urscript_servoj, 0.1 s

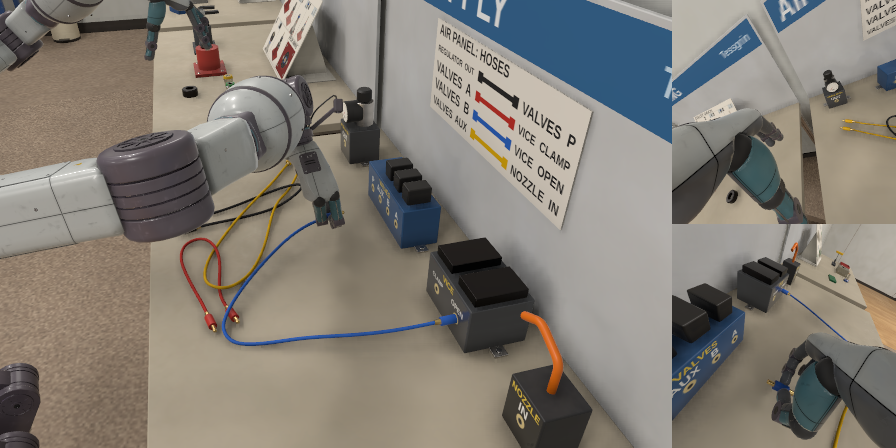R joints 137 24 -106 82 -97 103 -24, 859 -117 43, 17 14 -98, -12 -98 -16, 0, tips 27 42 133, 31 69 136, 9 56 79. L joints 125 68 -56 116 72 -101 53, 679 381 280, 1 0 -100, -97 -25 -1, 119, tips 21 14 152, 30 -130 154, 6 -130 154. Torso joints 306. Base. Camera 515 -1000 678, 31 77 -56, 92 -38 -1
servoj([2.3938, 0.4127, -1.8489, 1.4311, -1.6862, 1.7910, -0.4205]) # right
rq_move(255) # right
set_thumb([0.027, 0.042, 0.133]) # right
set_index([0.031, 0.069, 0.136]) # right
set_middle([0.009, 0.056, 0.079]) # right
servoj([2.1735, 1.1954, -0.9713, 2.0178, 1.2526, -1.7572, 0.9328]) # left
rq_move(0) # left
set_thumb([0.021, 0.014, 0.152]) # left
set_index([0.030, -0.130, 0.154]) # left
set_middle([0.006, -0.130, 0.154]) # left
set_torso([0.306])
set_base([0.000, 0.000, 0.0000])

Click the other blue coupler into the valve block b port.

servoj([2.4081, 0.3840, -1.8828, 1.3882, -1.6391, 1.7744, -0.3788]) # right
set_thumb([0.030, 0.059, 0.125]) # right
set_index([0.031, 0.055, 0.127]) # right
servoj([2.1753, 1.1939, -0.9706, 2.0186, 1.2534, -1.7598, 0.9343]) # left
set_base([0.000, 0.000, 0.0005])
